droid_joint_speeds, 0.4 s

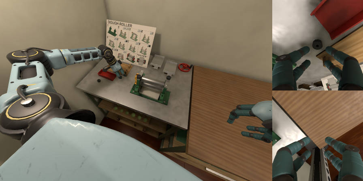R joints 85 73 -69 127 -82 103 -4, 371 -265 215, 0 0 -100, -51 -86 0, 32, tips 19 -24 131, 19 24 131, -19 24 131, -19 -25 131. L joints 75 75 -92 94 -88 56 68, 505 376 39, 25 -21 -95, 63 78 0, 34, tips 19 25 131, 19 -25 131, -19 -25 131, -19 25 131. Torso joints 712. Base. Head 29 56. Camera 115 34 560, 49 27 -83, 48 -88 0

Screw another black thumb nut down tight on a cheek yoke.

[0.00, 0.00, 0.00, 0.00, 0.00, 0.00, 0.00, 0.71, 0.000, 0.000, 0.000, 0.000, 0.000, 0.000, 0.000, 0.000, 0.000, 0.000, 0.000, 0.000, 0.03, -0.03, -0.09, -0.03, 0.01, -0.06, -0.01, 0.69, 0.000, 0.000, 0.000, 0.000, 0.000, 0.000, 0.000, 0.000, 0.000, 0.000, 0.000, 0.000, -0.001, 0.000, 0.000, 0.000, 0.00, 0.00]
